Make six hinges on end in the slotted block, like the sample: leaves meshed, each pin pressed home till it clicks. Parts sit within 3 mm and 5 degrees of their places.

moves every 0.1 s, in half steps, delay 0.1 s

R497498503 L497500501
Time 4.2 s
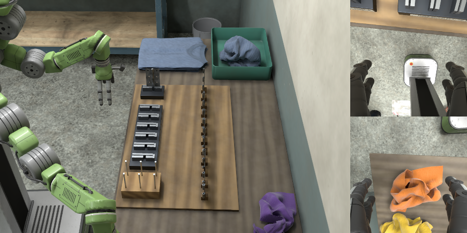C543 R450806423500600500498500600126t518426647i518574647m482574647r482426647e395754476 L424805624500600500502500400126t518574647i518426647m482426647r482574647e352770629

R497492503 L497494501
R497476503e502480501 L497480501e503480499
R497460501e500462500 L497464501e502464501
R497452503e500454500 L497454503e502458501
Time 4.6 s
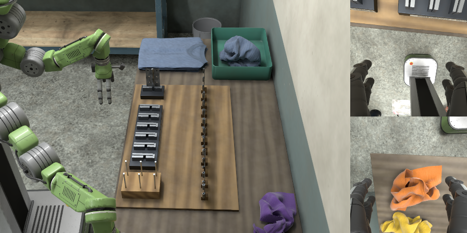C543 R450801422500600500498500600126t518426647i518574647m482574647r482426647e395750476 L424801624500600500502500400126t518574647i518426647m482426647r482574647e352766629

R494458504e500456500 L497458503e502460501
R497468503e500462500 L499468502e503468499
R497484503e500480500 L499486502
hold
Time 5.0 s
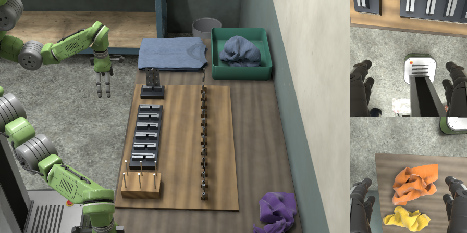C543 R450795423500600500498500600126t518426647i518574647m482574647r482426647e395743476 L424794624500600500502500400126t518574647i518426647m482426647r482574647e352759629

hold
hold
R497496501
R498496506t500503500i500498500m500498500r500502500 L499496504500498500500t500497500i500503500m500503500r500497500
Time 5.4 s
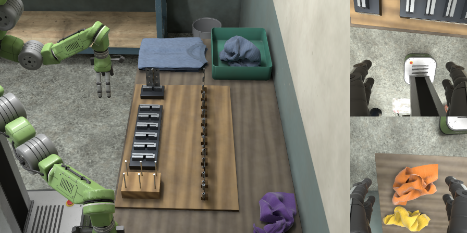C543 R450795423500600500498500600126t518426647i518574647m482574647r482426647e395743476 L424795624500600500502500400126t518574647i518426647m482426647r482574647e352759629

R505492529t500508500i500492500m500492500r500508500 L518490510500490500500t500492500i500509500m500509500r500491500
R515488557t500512500i500488500m500488500r500512500 L540484519500478500500t500488500i500512500m500512500r500488500
R524486581t500510500i500489500m500489500r500511500 L566476530498462499500t500490500i500511500m500511500r500489500
R530484598500500500500t500507500i500490500m500490500r500511500 L582470539498450499500t500492500i500511500m500511500r500489500
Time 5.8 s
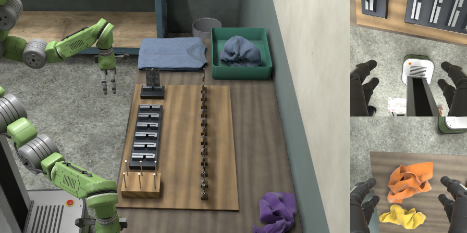C543 R453793433500600500498500600107t518438647i518562647m482562647r482438647e396749482 L432792628499600500519500402107t518562647i518438647m482438647r482562647e361757629

R529482606501500498500t500505500i500489500m500489500r500511500 L579470548500444500500t500494500i500511500m500511500r500489500
R527482605t500505500i500489500m500489500r500511500 L567472553500440500500t500495500i500511500m500511500r500489500
R523482606t500506500i500489500m500489500r500511500 L551474556499436502500t500494500i500511500m500511500r500489500
R520482607503500499500t500507500i500489500m500489500r500511500 L538478558497436501500t500493500i500511500m500511500r500489500
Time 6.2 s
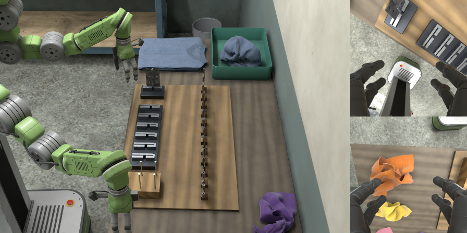C543 R460790455501600499498501600087t518445647i518549647m482549647r482451647e398756494 L448786638497600498559500419086t518554647i518452647m482452647r482548647e377749633

R516484608t500508500i500489500m500489500r500511500 L531484562495438503500t500492500i500511500m500511500r500489500
R513486611t500509500i500489500m500489500r500511500 L525486565492438504500t500491500i500512500m500512500r500488500
R509488610501500498500t500509500i500488500m500488500r500512500 L523486566490438505500t500491500i500512500m500512500r500488500
R503490610501500496500t500509500i500488500m500488500r500512500 L519486565486438504500t500491500i500512500m500512500r500488500
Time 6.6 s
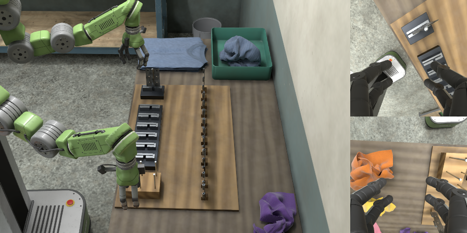C543 R463788478503600499498501600063t518456647i518535647m482535647r482465647e396755506 L454783651495599491589500455061t518543647i518466647m482466647r482534647e385744641

R497492608t500509500i500487500m500487500r500513500 L513488565484440503500t500490500i500513500m500513500r500487500
R493492609503500499500t500512499i500487499m500487499r500513499 L510488562482444503500t500488500i500513500m500513500r500487500
R487492607501500496500t500512499i500487499m500487499r500513499 L505490550485454501500t500488500i500512500m500512500r500488500
R482492608501500496500t500512500i500494500m500494500r500506500 L503492537487466500500t500487500i500506500m500506500r500494500
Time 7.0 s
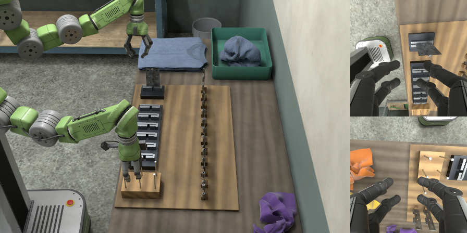C543 R462786501506600499498501600034t518470646i518520647m482520647r482480647e390755518 L458781664499597477600500495032t518529647i518481647m482481647r482519647e389742651

R477492606501500496500t500512500i500495500m500495500r500505500 L499494516494482500500t500487500i500504500m500504500r500496500
R472492602502500494500t500511500 L497496503t500496499i500507498m500507498r500493498
R466494600502500494500t500506498i500487496m500487496r500513496 Lt500488495i500521491m500521491r500479491
R462494599504500495500t500501500i500499500m500499500r500501500 Lt500498499i500502499m500502499r500498499
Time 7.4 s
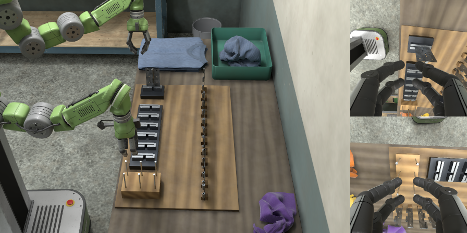C543 R457784524510599499498501600014t518483646i518513646m482513646r482487646e382757528 L458780666500597474600500503010t518517645i518491644m482491644r482509644e389741653

R456494597502498494500t500503499i500496498m500496498r500504498 Lt500490497i500509496m500509496r500490496
R451494596502498494500t500513495i500485493m500485493r500515493 L498500499t500503502i500489504m500492503r500508503
R445494594502500494500t500501501i500504501m500504501r500496501 Lt500502502
R438494589502500492500
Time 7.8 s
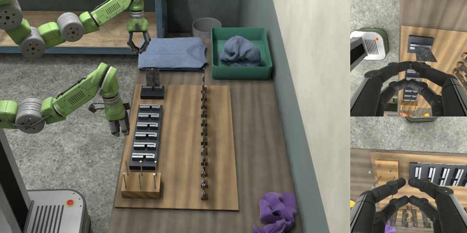C543 R447783545515599499498501600000t518490644i518505643m482507644r482493644e370758535 L458781666500597475600500503009t518514646i518489645m482489645r482511645e389742653

R433496584502500492500t500495503
R430496581501500492500
R426496579501500492500e441502506
R428496576502500492500e447506502
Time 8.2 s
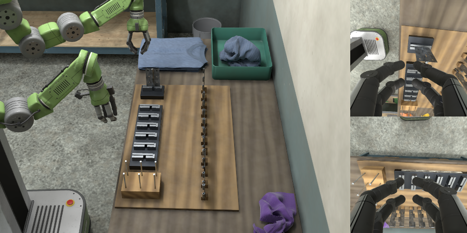C543 R433782563522598499498501600014t518485647i518515646m482515646r482485646e357760538 L458781666500597475600500503014t518515646i518485646m482486646r482514646e390742653

R439496558502500492500e464510501
R456498540502500494500
R477498520 L499496497
hold
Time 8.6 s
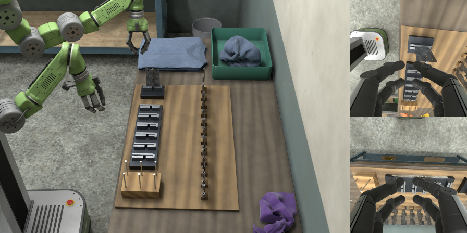C543 R423781573527596500498500600014t518485647i518515646m482515646r482485646e351762538 L458780667500597475600500503014t518515646i518485646m482486646r482514646e390742653

hold
hold
hold
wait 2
R494500498 L495496496
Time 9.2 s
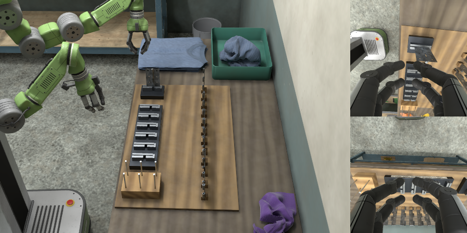C543 R423781573526596500498500600014t518485647i518515646m482515646r482485646e351761538 L458780666500597475600500503014t518515646i518485646m482486646r482514646e389742653

hold
R497498497
hold
hold
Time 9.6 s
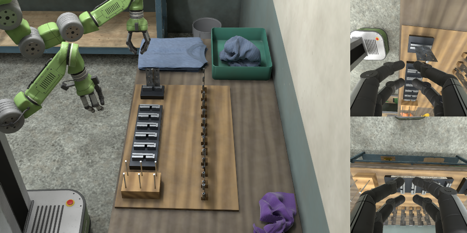C543 R423781573526596500498500600014t518485647i518515646m482515646r482485646e351761538 L457780666500597475600500503014t518515646i518485646m482486646r482514646e389741652

B502501500
B509504498
B520509496
B530514493
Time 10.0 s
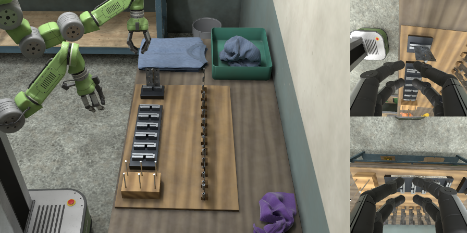C543 R425781573527596501498500600014t518485647i518515646m482515646r482485646e354761540 L460779667501597475600500502014t518515646i518485646m482486646r482514646e394742654

B539518491
B546521490
B550522490
B551522489
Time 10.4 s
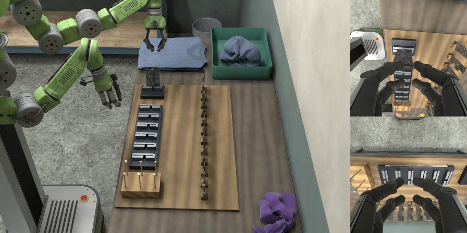C543 R446781580526597500501500600014t518485647i518515646m482515646r482485646e372761548 L483780672500597475600500499014t518515646i518485646m482486646r482514646e415742661

B549522489
B545520490
B538517492
B530514494
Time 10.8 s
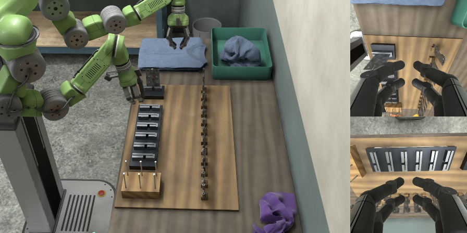C543 R465781585526597499504500600014t518485647i518515646m482515646r482485646e390761555 L506781676499597475600500496014t518515646i518485646m482486646r482514646e436741667

B520509496
B509504498
hold
hold
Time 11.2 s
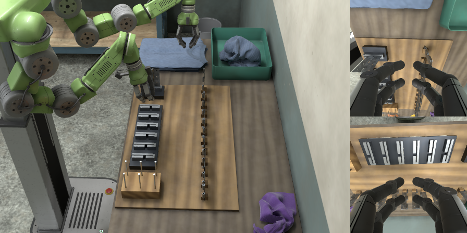C543 R471781587526597498505500600014t518485647i518515646m482515646r482485646e395761557 L512781678498597475600501496014t518515646i518485646m482486646r482514646e442741668

hold
hold
hold
hold
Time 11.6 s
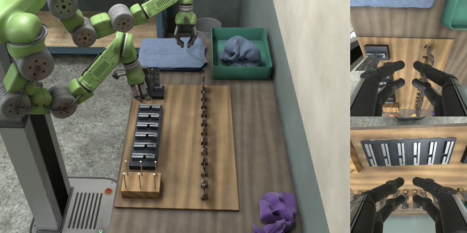C543 R469781586526596499505500600014t518485647i518515646m482515646r482485646e395761557 L510780677499597475600500496014t518515646i518485646m482486646r482514646e442741668

hold
hold
hold
hold
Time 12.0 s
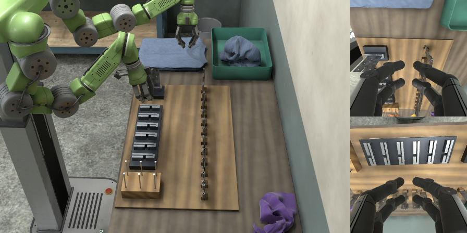C543 R470781587526597499505500600014t518485647i518515646m482515646r482485646e395761557 L511780677499597475600500496014t518515646i518485646m482486646r482514646e442741668

R499508497e504508501 L499506497e504508501
R501522498e504522501 L501522498e504522501
R501532498e502532501 L501532498e502534501
R498530499e502532501 L498530499e502532501
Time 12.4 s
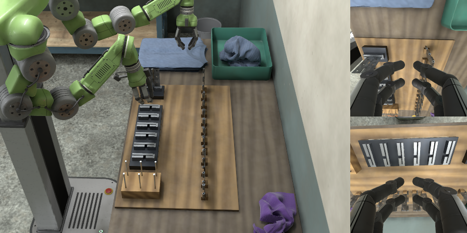C543 R470785586526597499505500600014t518485647i518515646m482515646r482485646e395764557 L511784677499597475600500496014t518515646i518485646m482486646r482514646e442744668

R496520499 L496518499
hold
hold
hold
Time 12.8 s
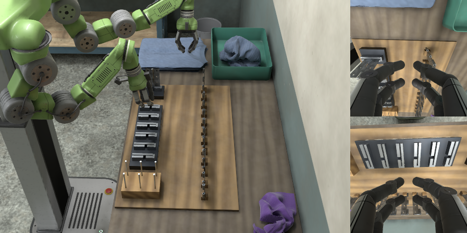C543 R470788587526597499505500600014t518485647i518515646m482515646r482485646e395768557 L511787677499597475600500496014t518515646i518485646m482486646r482514646e442748668

hold
hold
R516502484500512500500
R532504466500528500500
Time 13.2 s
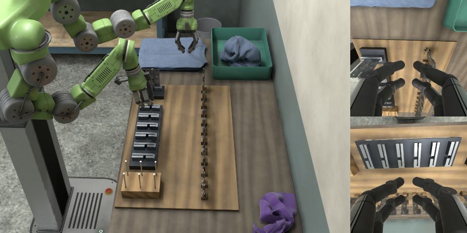C543 R471788586526597498508500600014t518485647i518515646m482515646r482485646e396768557 L511787677499597475600500496014t518515646i518485646m482486646r482514646e442748668

R551506447500542500500
R565506435501552498500
R572508424501560498500
R575510423500562500500
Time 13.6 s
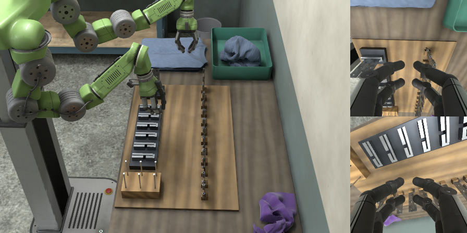C543 R485790572523597489544500590014t518485647i518515646m482515646r482485646e405766558 L511787677499597475600500496014t518515646i518485646m482486646r482514646e442748668

R575510423498562499500
R575508423499562497500e575488497
R575508423499560497500
R575508423499560497500
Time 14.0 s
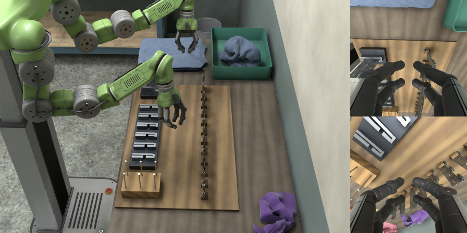C543 R501793556515597480579501561014t518485647i518515646m482515646r482485646e421762557 L511787677499597475600500496014t518515646i518485646m482486646r482514646e442749668

R575508423499562497500
R574508425499562496500
R574508427499558496500
R568506431499554497500
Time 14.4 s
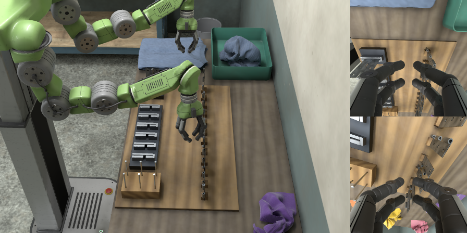C543 R515795542506597475597501525014t518485647i518515646m482515646r482485646e435755554 L511787677499597475600500496014t518515646i518485646m482486646r482514646e442748668

R552504447499542497500
R535502463499528496500
R514500481501514496500
R502498494501506498500
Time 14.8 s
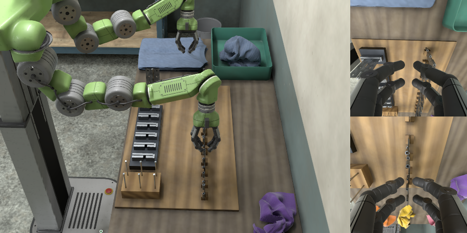C543 R526796531499597474600501497014t518485647i518515646m482515646r482485646e450746549 L512787677499597475600500496014t518515646i518485646m482486646r482514646e442748668

hold
hold
hold
hold
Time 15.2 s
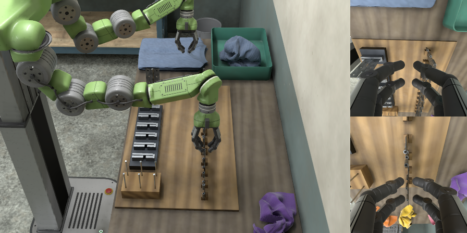C543 R526796531499597474600500496014t518485647i518515646m482515646r482485646e450746549 L511787677499597475600500496014t518515646i518485646m482486646r482514646e442748668

R498500499
R497500501
hold
R498498499
